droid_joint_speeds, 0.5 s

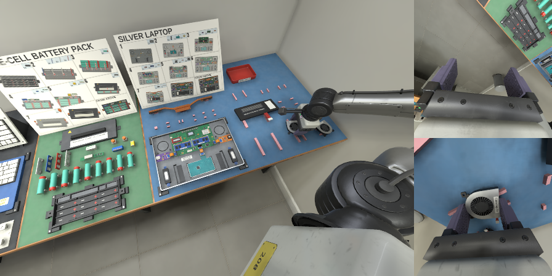R joints 74 121 -109 125 69 -57 -32, 159 -589 26, 4 -10 -99, 67 -73 10, 60. L joints 125 60 -112 93 107 -98 31, 511 403 334, 0 0 -100, 0 -100 0, 94. Torso joints 301. Base. Head -48 62. Camera 203 -48 612, 31 -35 -88, -74 -67 0

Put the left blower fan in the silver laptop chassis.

[-0.03, 0.02, 0.29, 0.14, 0.18, -0.22, -0.02, 0.41, 0.00, -0.01, 0.00, -0.01, 0.00, 0.00, 0.00, 0.00, -0.002, 0.000, 0.000, 0.000, 0.00, 0.00]
